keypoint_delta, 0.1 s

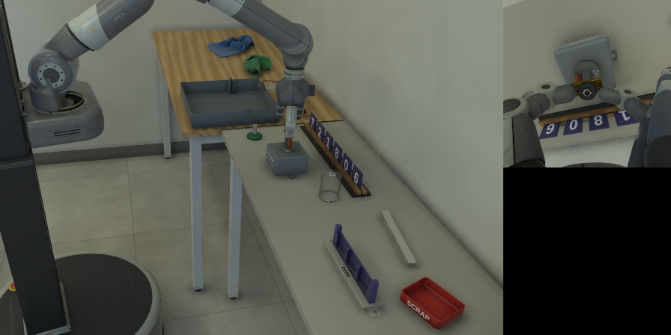R 144 699 1404, 0 100 0, 6 0 100, 30, tips 0 -28 158, 30 110 169, 0 25 160, -30 110 169. Base. Camera 829, 2 51 86, 100 -4 0

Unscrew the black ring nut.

R500500500476500502524500498t500500500i500509493m500499500r500509493
